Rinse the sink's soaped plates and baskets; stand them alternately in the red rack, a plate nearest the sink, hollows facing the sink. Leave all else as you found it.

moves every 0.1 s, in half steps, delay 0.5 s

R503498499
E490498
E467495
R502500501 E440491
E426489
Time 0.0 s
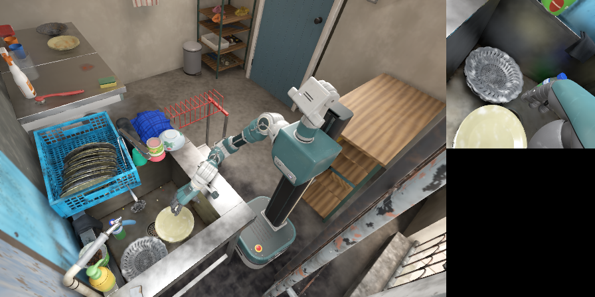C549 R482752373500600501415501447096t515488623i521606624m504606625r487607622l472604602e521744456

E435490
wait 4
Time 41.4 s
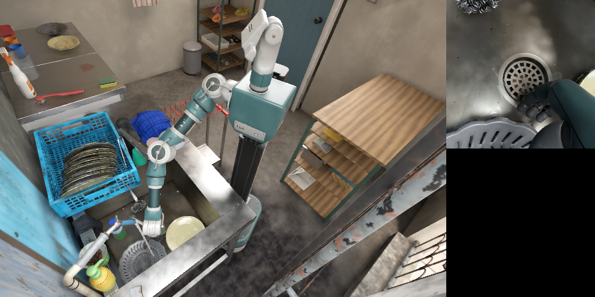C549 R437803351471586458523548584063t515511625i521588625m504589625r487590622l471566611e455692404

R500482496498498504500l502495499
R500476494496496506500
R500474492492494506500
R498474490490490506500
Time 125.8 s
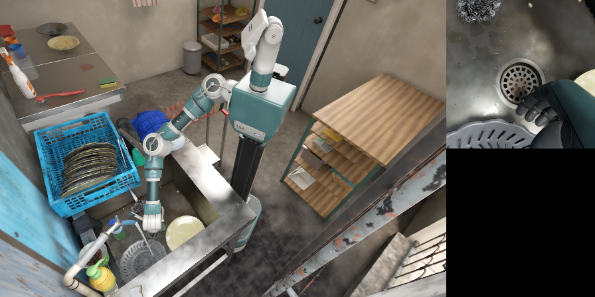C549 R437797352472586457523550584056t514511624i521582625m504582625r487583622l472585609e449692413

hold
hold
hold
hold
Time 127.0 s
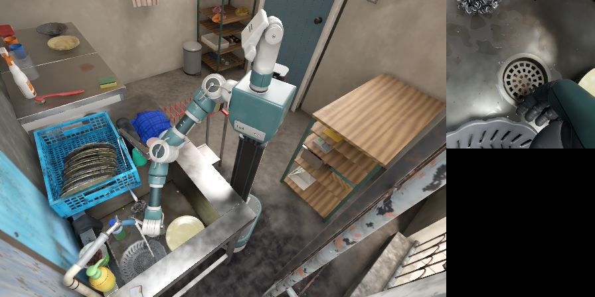C549 R437803351472587458523548584057t514511624i521582625m504583625r487583622l472585609e456695408

Rm500506500l499494501
Rr500506500
Ri500502500m500503500l499494501
Rl499494501
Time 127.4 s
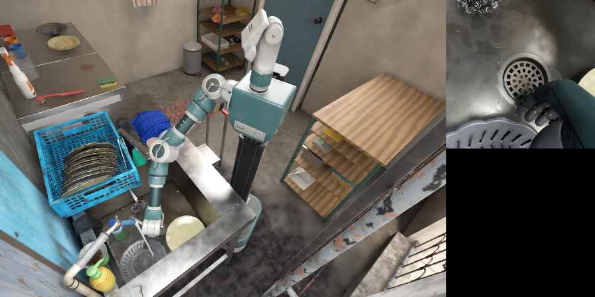C549 R437803351472587458524548584057t514511624i521582625m504583625r487583622l472585609e456695408

Rl500494500
Rl500494500
Rl500494500
Rl500494500
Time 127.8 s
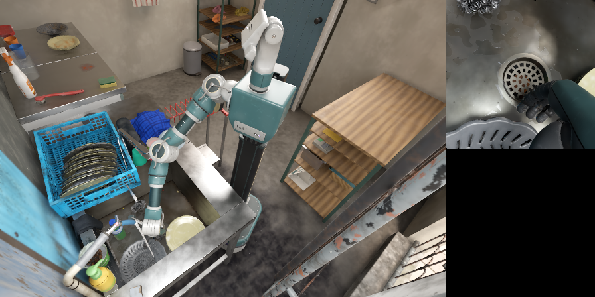C549 R437803351472587458523548584062t514511624i521587625m504588625r487589622l471580610e456695408

Rl500494500
Rl500494500
Rl501494499
Rl501494499
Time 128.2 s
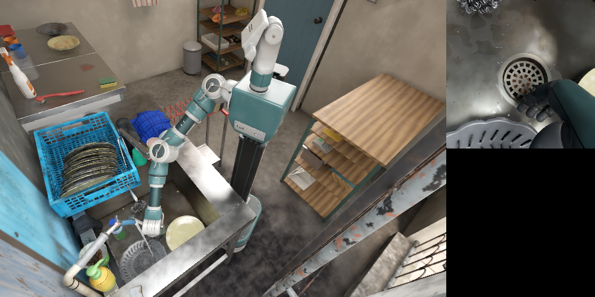C549 R437803351472587458524548584063t515510624i521588625m504589625r487590622l471573611e456695408

Rl501494499
R502496502l501494499
R502490500498500502500l502495499
R502482500498498506500l502495499
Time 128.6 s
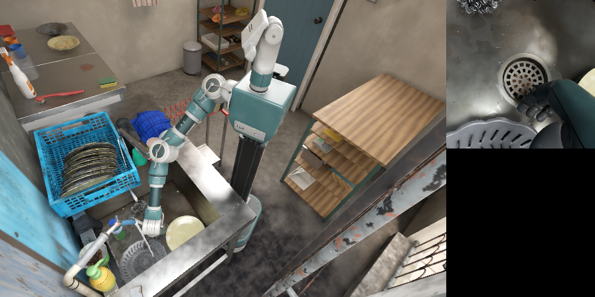C549 R437803351472587458524548584063t515510624i521588625m504589625r487590622l470565611e456695408

R502478498496496506500l503495498
R500478496494494508500l502497499
R500476496490490508500
R502476496486486506500l500499499
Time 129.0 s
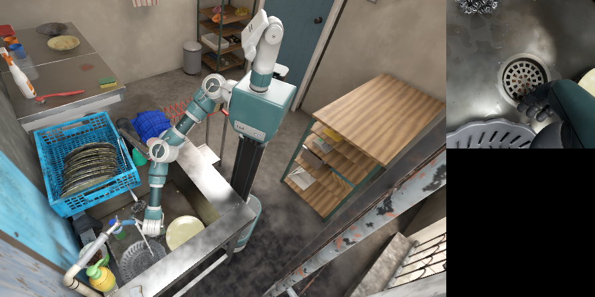C549 R437803351472587458523548584063t515511624i521588625m504589625r487590622l471558610e456695408

R500478494482478504500l500500499
R500478490480472505500l500500499
R500478488476466505500l501499499
R502480488474462503500l501498499e469480537
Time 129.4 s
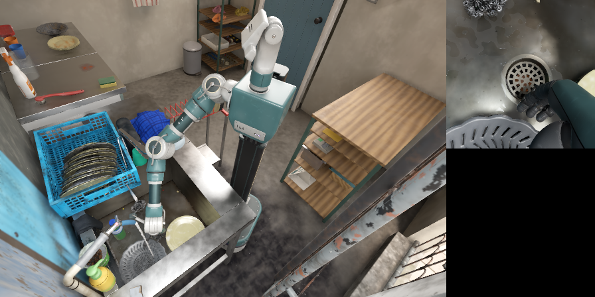C549 R437798350469584454518552583063t515511624i521588625m504589625r487590622l474553608e452693411

R502484492478466501500
R502488494486474500500
R502494496492486500500
hold
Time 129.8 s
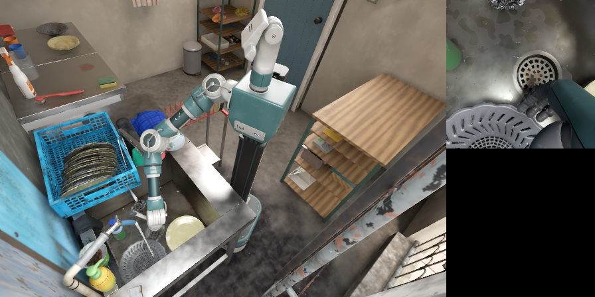C549 R436794348475576440503563578063t515511624i521588625m504589625r487590622l475552607e446690417

hold
hold
R502500504502504500500t500503500i500495500m500496500r500496500l497530504
R504500506506508498500i500494500m500495500l497532503
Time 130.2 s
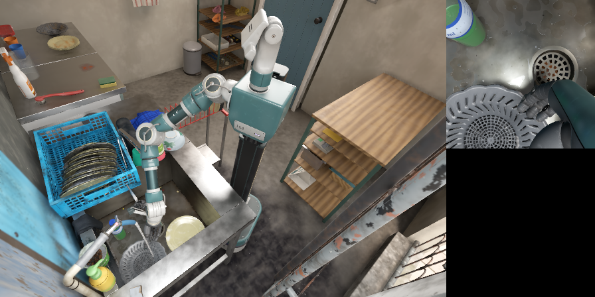C549 R437790345489566426486573567063t515511624i521588625m504589625r487590622l475551606e441687424

R504500508510514498500i500494500m500495500r500495500
R504500510512520498500i500496500m500495500r500495500
R504502512516524496500t500503500i500499500m500499500r500495500
R506502514516526496500t501507500i500497500m500499500l500501500
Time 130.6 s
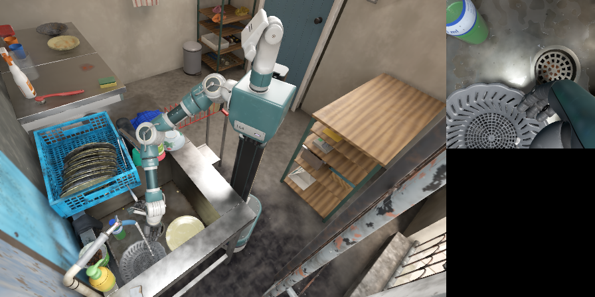C549 R437790345490566425486573566063t515511624i521588625m504589625r487590622l475551606e440687424

R506502514516526496500t500499500i500499500m500498500
R504502516518526496500
R504502512518524496500t500496500i500501500
R504502510514522496500
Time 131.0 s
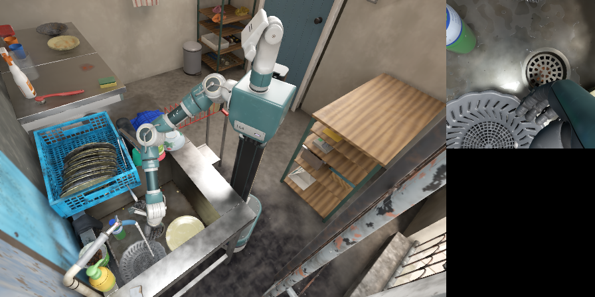C549 R437791347483571432495568573053t515513624i521581625m504583625r487584622l472582609e441687423

R504502508510516496500
R502500508508510498500
R502500504504506500500
hold
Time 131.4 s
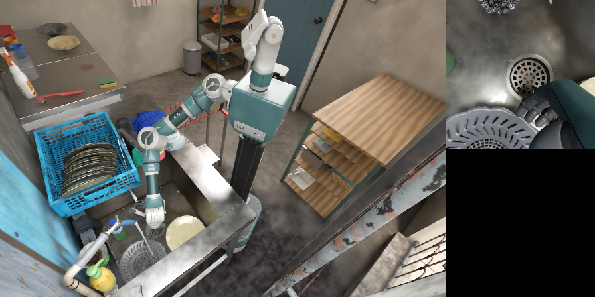C549 R437792351475580445512559580051t515514624i521580625m504581625r487581622l472583609e443688419

hold
hold
R500506500502500500500t500497500i500503500m500502500r500502500l500502500
R500514500504500498500
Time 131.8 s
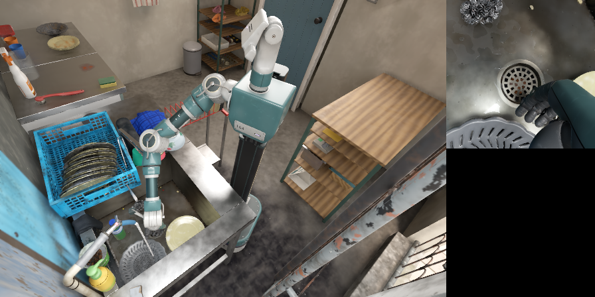C549 R437793353471584454522552582052t515513624i521580625m504581625r487581622l472583609e446689416

R500528498506500498500i500502500l500502500
R500536496506500498500
R500536494506500500500
R500530494
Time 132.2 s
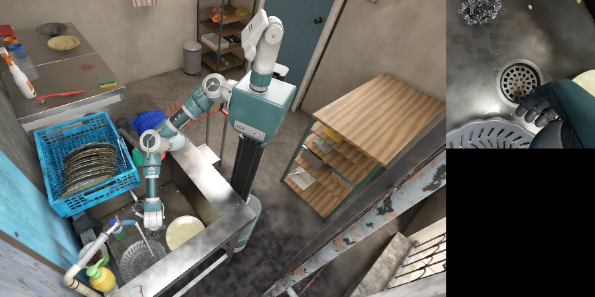C549 R437793352471584454522553582052t515513624i521580625m504581625r487581622l472583609e446689415

R500522496
R500512500500500500500
R502504500
hold
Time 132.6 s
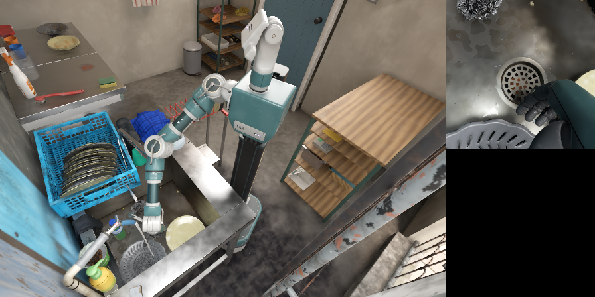C549 R437799352472586458523549584057t515511624i521583625m504583625r487583622l472585609e451692411

hold
hold
hold
hold
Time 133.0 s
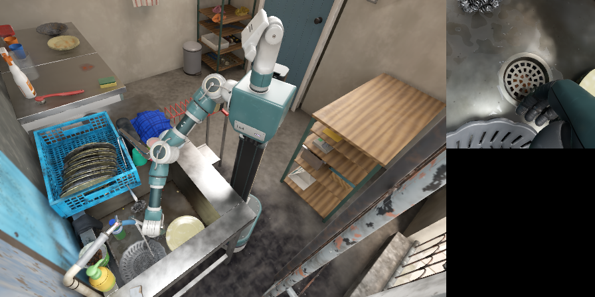C549 R436804351472587459523548585057t515511624i521583625m504583625r487583622l472586609e457695407

hold
hold
hold
Ri500505500m500506500r500506500l499494501
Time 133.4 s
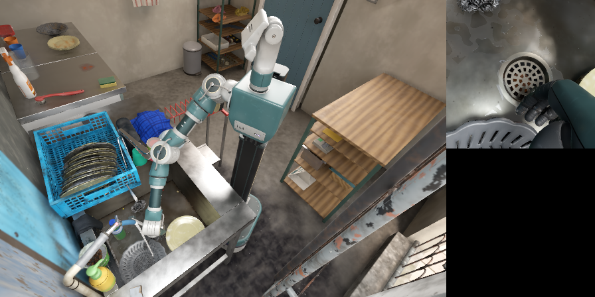C549 R437804351472587459523548585057t515511624i521583625m504583625r487583622l472586609e458695406

hold
R502498502m500505500r500506500l499494501
Rm500503500l499494501
Rr500501500l500494501
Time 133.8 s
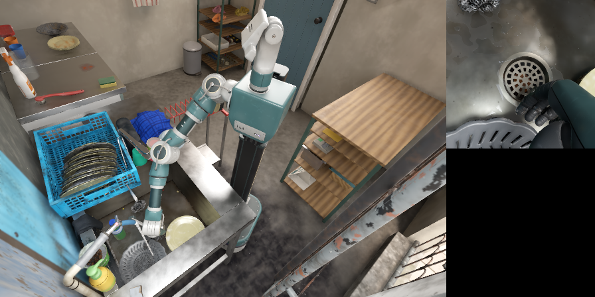C549 R437804351472587459523548585057t515511624i521583625m504583625r487583622l472586609e458695406

Rm500501500l500494500
Rl500494500
Rl500494500
Rl500494500
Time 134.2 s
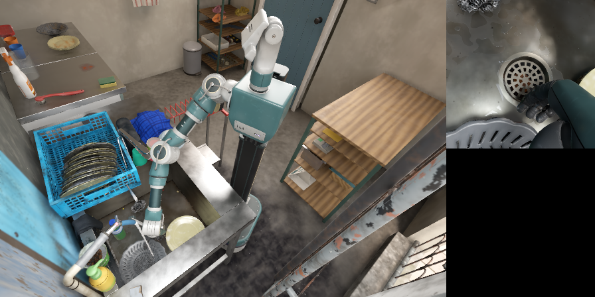C549 R437804351472587459523548585062t515511624i521588625m504588625r487590622l471579610e457695407

Rl500494500
Rl500494499
Rl501494499
Rl501494499
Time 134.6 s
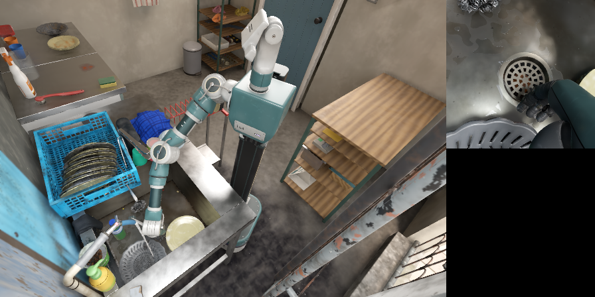C549 R437804351472587459523548585063t515510624i521588625m504590625r487590622l471571611e457695407

Rl502495499
R500494500l502495499
R500488498498500504500l502495499
R500482496l502495499
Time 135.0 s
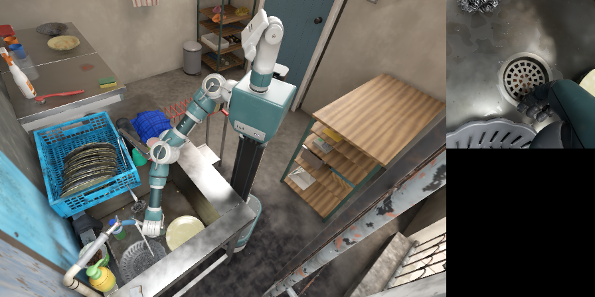C549 R437804351472587459523548585063t515510624i521588625m504590625r487590622l470563610e457695407

R498478494496498506500
R496474494492494508500
R498474492488490508500l501497499
R498474490484488508500
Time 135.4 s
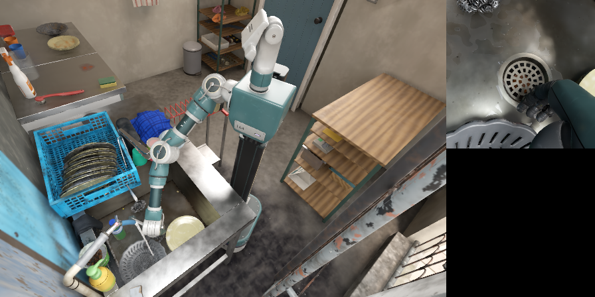C549 R437803351472587459523548585063t515511624i521588625m504590625r487590622l471560610e457695407

R498476488482482506500
R496476486478474505500
R498478486474466503500l502496499
R498478484474462503500
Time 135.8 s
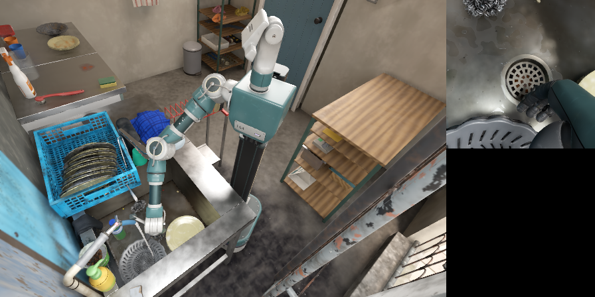C549 R437799351470584455517552584063t515511624i521588625m504590625r487590622l471559610e453693410

R500482486478468503500l502498499
R500486488482476500500
R500494492490486500500
hold
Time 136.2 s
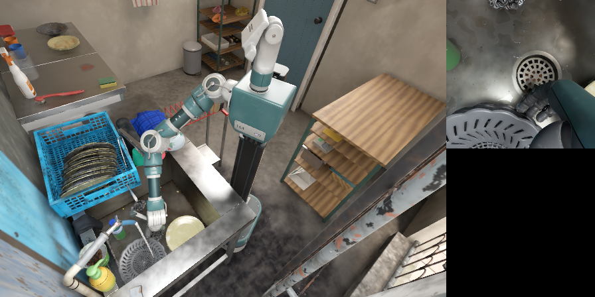C549 R437794348476576440502562578063t515511624i521588625m504590625r487590622l471559609e446690416

hold
hold
Rt500505500i500495500m500496500r500496500l502501500
Rt500506500i500494500m500495500
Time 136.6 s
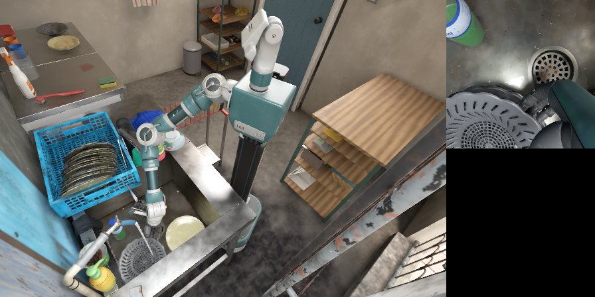C549 R437791346490567426487573567063t515511624i521588625m504590625r487590622l471558609e441687423

R500500498498504500500m500495500r500496500
R500502498t500505500i500495500m500495500r500495500l502500500
R500504498500504502500t500504500i500495500m500495500r500495500
R500504498500504502500t500504500i500495500m500495500r500495500l501500500
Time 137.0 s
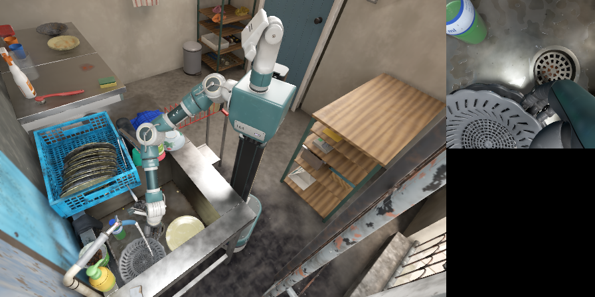C549 R437791345491566426486573567063t515511624i521588625m504590625r487590622l471558609e441687423

R500504498500506500500t500504500i500499500m500495500r500495500
R502502496500506500500t500504500i500501500m500495500r500495500
R502502496t500504500i500501500m500495500r500495500l502500500
R502502496500504502500t500504500m500495500r500495500
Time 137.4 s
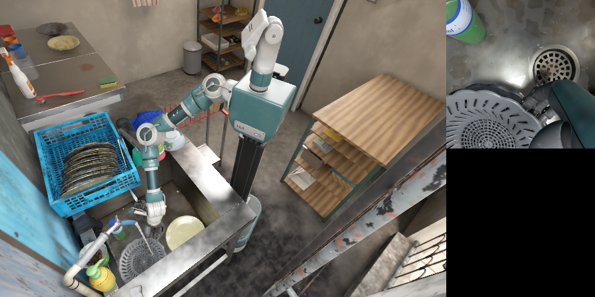C549 R437792346490566426487573567049t515517624i521580625m504583625r487584622l471561609e441687424

R502504496t500504500m500499500r500494500
R502504496498506502500t500504500r500494500
R502504496498506500500t500504500r500494500l501500500
R502502496t500504500r500499500
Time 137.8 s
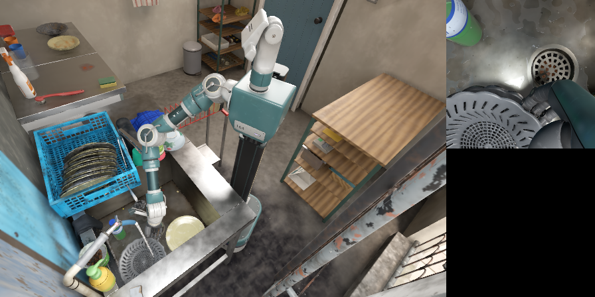C549 R437793346488567427489572568041t515522624i521580625m504577625r487578622l471561609e442688423

R502502494500504500500t500503500
R502502494500506502500t500503500r500500499
R504504494t499503500
R504504494498504500500t499503500
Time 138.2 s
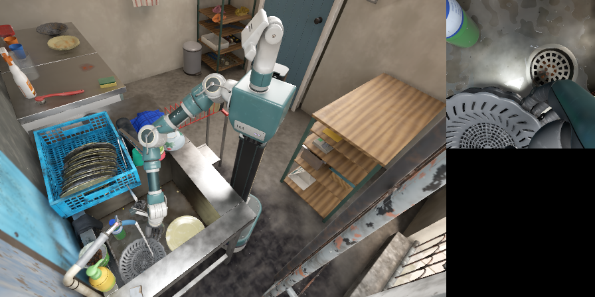C549 R437794346485567427490572568036t515527624i521580625m504576626r487572622l472562609e443689422

R502502494498504500500t500503500
R502500494t500503500r500499500
Rt500503500
Rt500503500
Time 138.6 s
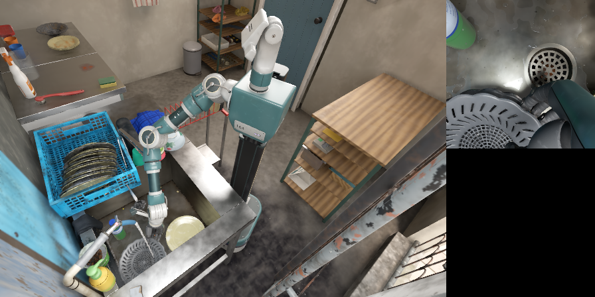C549 R438795347484568428492572569033t516530624i521580625m504576626r487572622l472562609e443690422

Rt500503500r500499500
Rt500503500
Rt500503500
Rt500503500
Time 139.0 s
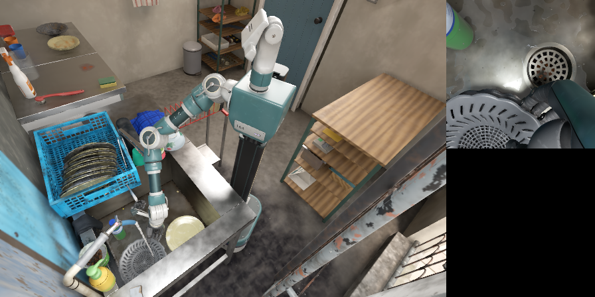C549 R438796347483568428493572569029t515534624i521580625m504576626r487572622l472563609e444690422

Rt500503500
Rt500503500
Rt500503500
Rt500501499i500498500m500498499l501511500
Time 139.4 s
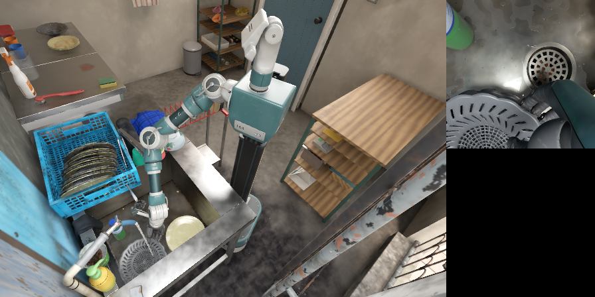C549 R438796347483568428493572569025t515538624i521580625m504576626r487573622l472563609e444690421

Rt501510496i500493500m500495499r500498499
Rt502519490i500487498m500492498r500497499
Rt503525487i500485497m500491498r500497499
R502498500500502500500t502517490l500499500
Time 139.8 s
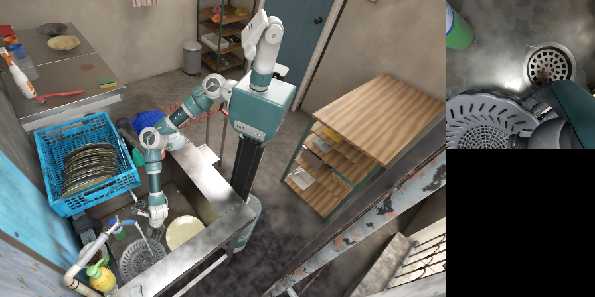C549 R438796347483568428493572569022t515541624i521580625m504576626r487573622l472563609e444690421

Rt501511495i499491498m500496499r500497500
Rt501509495i499490498m500495499
Rl500499500
R504490502502504500500t501511494i500489497m501494498r501497500l500499500
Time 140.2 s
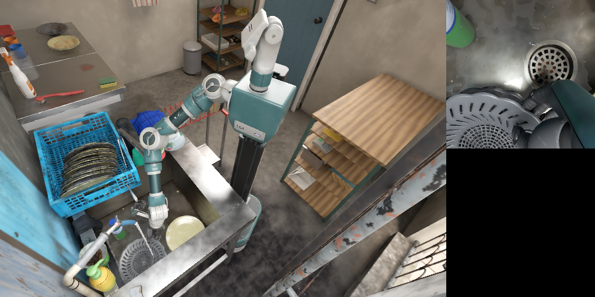C549 R438796345483567428493572569001t517555618i521571624m504570624r487570621l473573609e444690421

R506480504504506500500
R508464508510512500500r500499500l500499500
R510452512514518498500t501512494i500489498m500494499r500501500l500499500e482474492
R512440514516522496500i500488497
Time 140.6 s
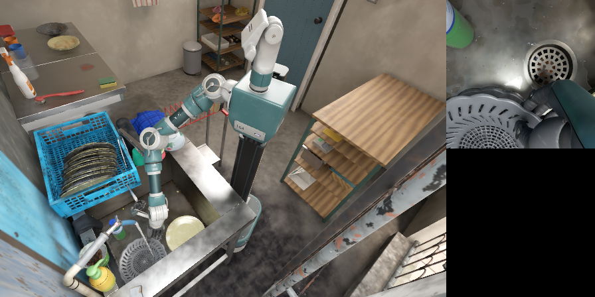C549 R438796346482567428493572569000t517558617i521570624m504569624r487567621l473572609e444690421

R512436516516524494500m500493498r500499500l500499500
R514428518510528486500t501512493i499487497r500497499l500498500
R514420518499532478500
R515412520491534472500
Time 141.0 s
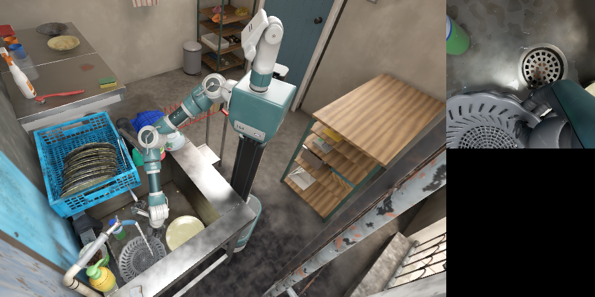C549 R439791347478571433498568573000t517558618i521570624m504569624r488566621l473571609e443689421

R518406518485534468500
R522402513481534466500
R526400509477532467500
R530404505477526469500
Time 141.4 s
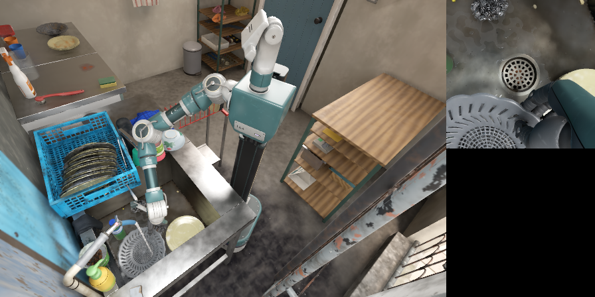C549 R441777350473578444517561577000t517558618i521570625m504568625r488566621l472570609e438682422

R530412501479522471500
R524434499483516476500
R516456500490510486500
R510478502496504494500
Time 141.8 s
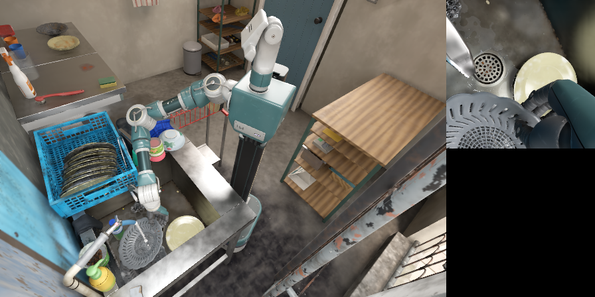C549 R445758353476578442548561562000t517558618i520570625m504568625r488565621l472569609e431674434

hold
hold
R502500500498500500500t501513493i500486496r500500501l500499500
hold
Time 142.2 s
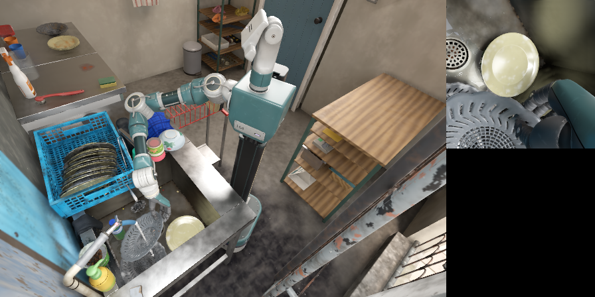C549 R450742354481573435568558546000t517558618i520570625m504568624r488565621l472569609e427668445

hold
hold
Rr500501500
R504500502
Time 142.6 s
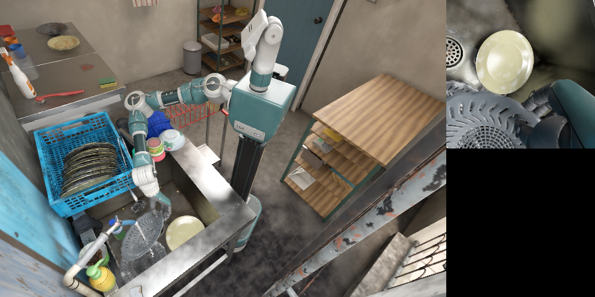C549 R450740353482573434569557544000t517558618i520570625m504568624r488565621l472569609e427667447

hold
hold
Rm500493497r500499499
hold
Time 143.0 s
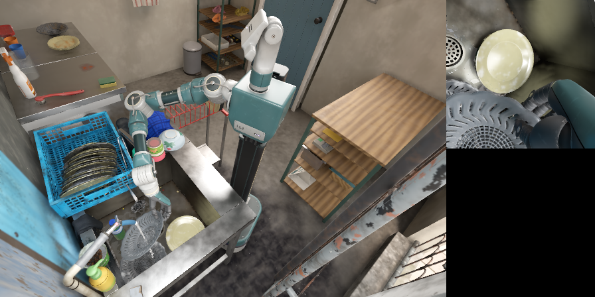C549 R450740353482573434569558544000t517558619i521570625m504568625r488565622l472568609e427668447

hold
R508496502498498496500r500498500
R512494506496498494500
R514492514496498492500
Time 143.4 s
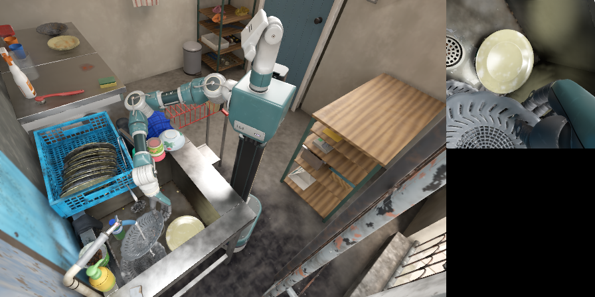C549 R450740353482573434569558544000t517558619i521570625m504568625r488566622l472568609e427668447

R515492522496498494500r500501500
R511494522496498496500
R508496514
R502498496t500513493m501493498r500498500e498494494
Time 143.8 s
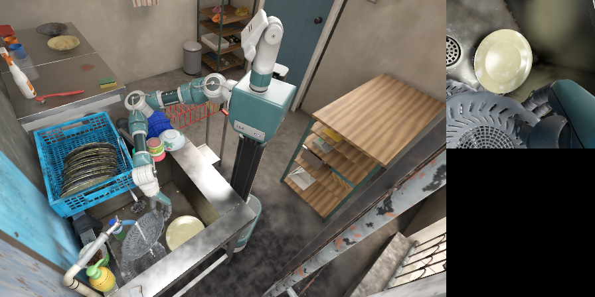C549 R451740353484572433570557544000t517558619i521570625m503568624r488565621l472568609e427668447

R497500476
R493500462
R491498458t500513492r500501500
R491496464
